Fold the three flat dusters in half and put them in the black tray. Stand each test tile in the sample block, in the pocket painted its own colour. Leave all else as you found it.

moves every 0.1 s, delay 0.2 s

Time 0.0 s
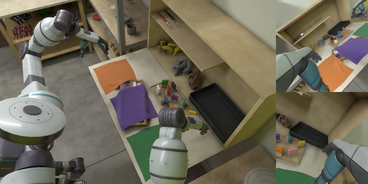C552 R554737367500600500598500522119t521486652i530630654m506630655e507728258 L430714484500600500402500479119t521514652i530370654m506370654e322733507

hold
R501500498 B499500501
R503500494500501500500 B498501503
R506500489 B496501507
R508499485500502500500 B494502511
R510500481500503500500 B492502514
R512499476500504500500 B490503517
R515500472500504500500 B489503519
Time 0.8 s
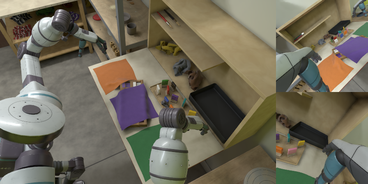C552 R554737367500600500598500522119t521486652i530630654m506630655e506729258 L427714485500600500403500477119t521514652i530370654m506370654e318733507

R517499469500504500500 B487504521
R518500467500505500500 B487504523
R518500466500505500500 B486504524
R517500466500505499500 B486504524
R518500465500505499500 B486504524
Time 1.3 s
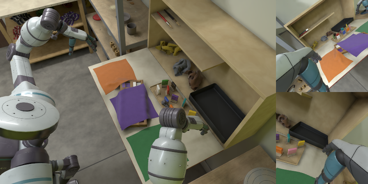C552 R554737367499600500598501522119t521486652i530630654m506630655e502729259 L411714490500600500404500471119t521514652i530370654m506370654e301733504

R518500466500504500500 B486504523
R517500469500504500500 B487503522
R516500472499504500500 B488503520
R514500475500504500500 B490503518
R512500479500503500500 B491503515
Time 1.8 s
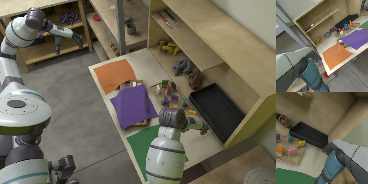C552 R554737367499600500598500522119t521486652i530630654m506630655e498729260 L391714494500600500407500463119t521514652i530370654m506370654e281733499

R509501484500502500500 B493502512
R507500489 B495501509
R505501493500501500500 B497501505
hold
hold
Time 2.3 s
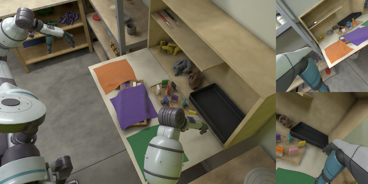C552 R554737368500600500597500522119t521486652i530630654m506630655e496729262 L379714496500600500409500458119t521514652i530370654m506370654e268733495

hold
hold
hold
hold
hold
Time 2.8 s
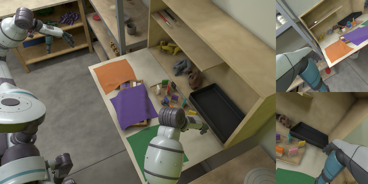C552 R554737368500600500598500522119t521486652i530630654m506630655e495729262 L378714496500600500409500458119t521514652i530370654m506370654e268733495

L501501500
hold
L502501500
L502502501
L503502501e503503502
L503503501e503503502
L504502500e505503503
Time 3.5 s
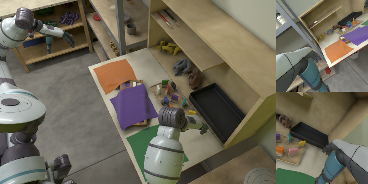C552 R554737368500600500598500522119t521486652i530630654m506630655e495729262 L379714496500600500409500458119t521514652i530370654m506370654e268733496

L504504500499500500500e504502502
L504503500e504502502
L504504501e505501502
L505504501e506503503
L506505501
